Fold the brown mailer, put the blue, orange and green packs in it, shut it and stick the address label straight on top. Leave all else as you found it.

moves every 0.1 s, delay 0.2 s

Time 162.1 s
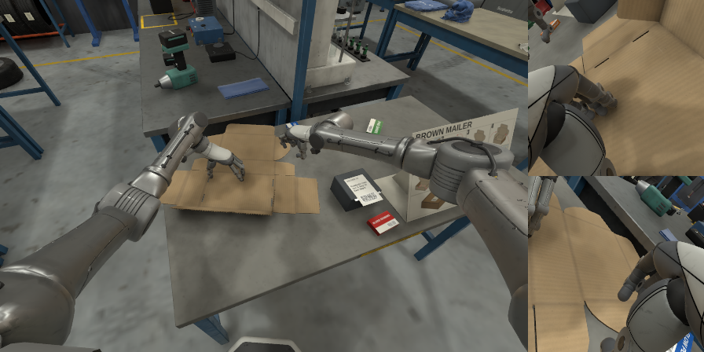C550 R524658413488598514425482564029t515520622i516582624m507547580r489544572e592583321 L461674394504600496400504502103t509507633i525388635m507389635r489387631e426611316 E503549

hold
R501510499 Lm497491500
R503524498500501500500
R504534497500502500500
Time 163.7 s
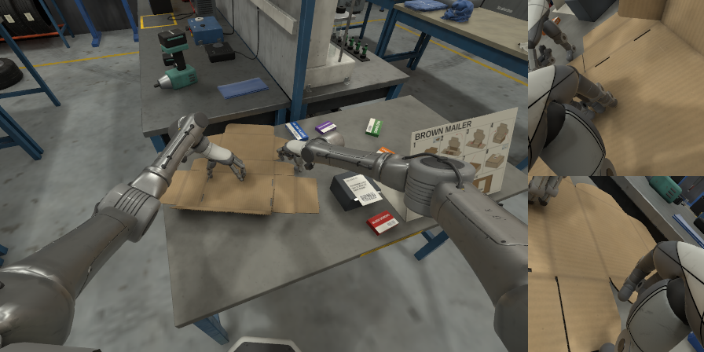C550 R522675413490598514426483565034t514515622i516582624m507547580r489544572e582592320 L461673395504600496400504501104t509509633i525388635m506384635r489387631e426612315 E503549

R495499498t501509499
R494495498t502510499 Lm501504502
R494489498
R493483499t502512498 Lm501505502
R489478500
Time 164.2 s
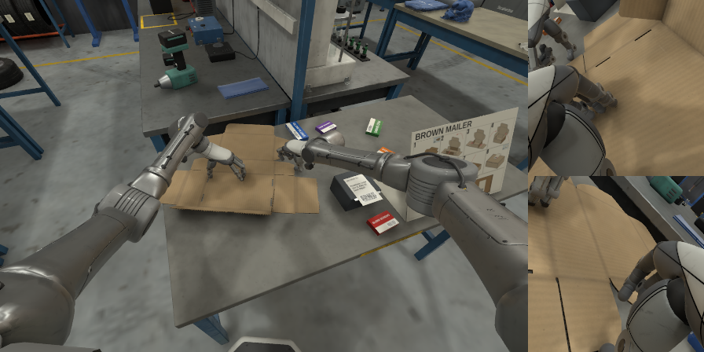C550 R522673412490598514426483565033t514515623i516582624m507547580r489544572e584591320 L461673394504600496400504500104t509509633i525388635m506385635r489387631e426612315 E503549

R484474500500501500500t502513498 Lm501506503
R478472501500503500500t502514498 Lm502506503
R474475502500505501500t503515498
R470480502500507501500t503515498 Lm502507502
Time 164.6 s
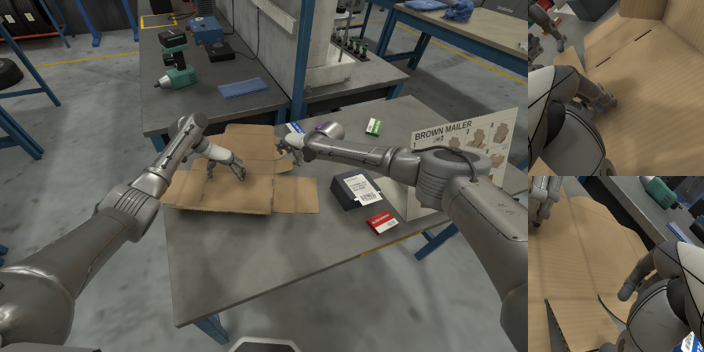C550 R520665413490599514426484565033t514516622i516582624m507547580r489544572e586588321 L461673395504600496400504500104t509509632i525388635m506385635r489387631e425612315 E503549

R467487503500508501500
R465495504501509501500
R466500505501509501500t500503501 Lm502508502
R467504504501508500500t499495502 Lm502509502
